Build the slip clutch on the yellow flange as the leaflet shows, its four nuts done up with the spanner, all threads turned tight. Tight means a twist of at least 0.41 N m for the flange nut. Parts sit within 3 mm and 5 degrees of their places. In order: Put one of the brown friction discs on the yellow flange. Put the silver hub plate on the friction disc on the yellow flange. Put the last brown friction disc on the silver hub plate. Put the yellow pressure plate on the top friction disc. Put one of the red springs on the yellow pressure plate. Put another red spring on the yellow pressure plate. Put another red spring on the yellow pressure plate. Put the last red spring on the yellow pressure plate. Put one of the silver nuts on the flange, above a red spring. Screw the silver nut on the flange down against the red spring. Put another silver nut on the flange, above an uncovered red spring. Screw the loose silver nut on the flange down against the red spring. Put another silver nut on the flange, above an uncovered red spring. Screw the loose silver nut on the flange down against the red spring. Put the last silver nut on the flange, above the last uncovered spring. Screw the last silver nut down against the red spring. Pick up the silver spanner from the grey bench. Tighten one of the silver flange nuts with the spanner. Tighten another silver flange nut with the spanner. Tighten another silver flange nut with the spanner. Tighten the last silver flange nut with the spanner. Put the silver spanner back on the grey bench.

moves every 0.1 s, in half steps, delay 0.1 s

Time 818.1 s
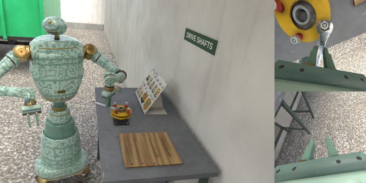C524 R360705547536570438413500450033e268660584 L465692608498600499456499410018e482657677

L483494497500488500500
L474488501500494500500
L478478503
L483468504498498501500
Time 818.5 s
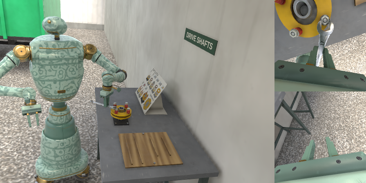C524 R360705547536570438413500450033e268660584 L462690608499600500462499408018e482655675

L486454505497488502500
L486450507494476502500e515470504
L489460512490462500500e514480517
L496478519486450500500
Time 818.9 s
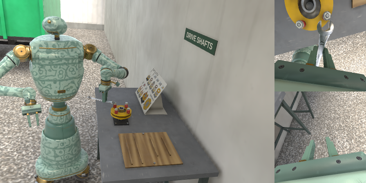C524 R360705547536570438413500450033e268660584 L459681609498600496474495404018e485649675

L505502525482436498500
L512522528479426495500
L511534524481436494500
L509538516487450495500e493522536
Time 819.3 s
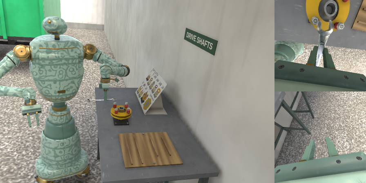C524 R360705547536570438413500450033e268660584 L460683614507598483522482404018e487648685

L506526508493472497500
hold
hold
L500498500
L500500500499500498500
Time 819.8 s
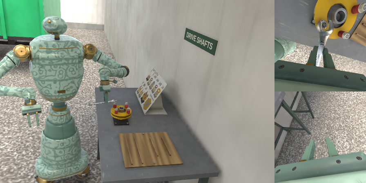C524 R360705547536570438413500450033e268660584 L461688616512597480538477410018e486651690

L500506500
L499512498499500498500
L499514498
L500512500
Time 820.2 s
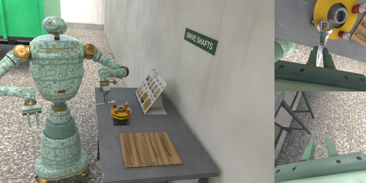C524 R360705547536570438413500450033e268660584 L461690615513597479538476411018e486652690

L500506500
L500502500
L502500499
L502500499501500502500
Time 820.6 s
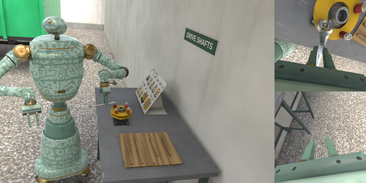C524 R360705547536570438413500450033e268660584 L461691615513597479538476411018e485654690

L502498499510500508500
L502498499520500515500
L502496499525500519500
L499496498522502519500
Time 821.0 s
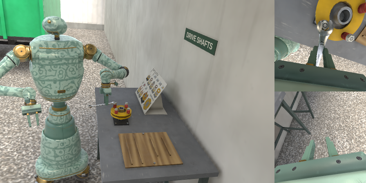C524 R360705547536570438413500450033e268660584 L462691615505599490540489409018e486652687

L497498499512502511500
L498502501
hold
hold
